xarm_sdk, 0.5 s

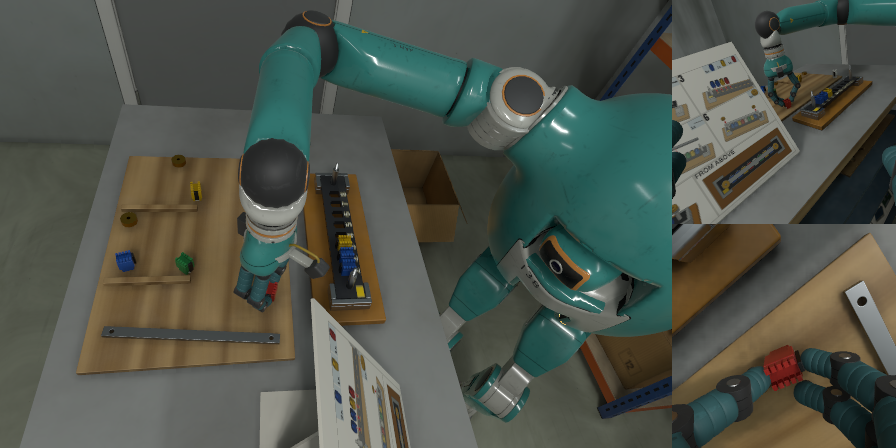R 503 -322 890, 0 -1 -100, 97 26 0, 16, tips 0 -17 145, 12 19 147, -12 14 145. L 419 159 1069, 15 -97 -20, -96 -9 -28, 126, tips 0 75 145, 12 -74 147, -12 -74 147. Base. Camera 716 -93 1439, -53 -34 -78, -68 72 15
right.set_servo_cartesian([502.7, -321.9, 889.8, 180.0, 0.5, 105.1])
right.set_gripper_position(111)
right.move_thumb(0.0, -17.3, 144.9)
right.move_index(11.5, 18.9, 146.8)
right.move_middle(-11.5, 13.7, 145.4)
left.set_servo_cartesian([419.4, 159.0, 1069.1, -126.0, -70.1, -137.1])
left.set_gripper_position(850)
left.move_thumb(0.0, 75.1, 145.4)
left.move_index(11.5, -74.1, 146.5)
left.move_middle(-11.5, -74.1, 146.5)
base.move(0.0, 0.0, 0.0)

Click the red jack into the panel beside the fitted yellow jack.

right.set_servo_cartesian([502.4, -321.5, 901.3, 180.0, 0.5, 105.1])
right.set_gripper_position(0)
right.move_thumb(0.0, -0.8, 137.6)
right.move_index(11.5, 0.7, 140.1)
right.move_middle(-11.5, 4.3, 141.0)
left.set_servo_cartesian([419.4, 159.0, 1069.0, -126.0, -70.1, -137.1])
base.move(0.0, 0.1, 0.0)
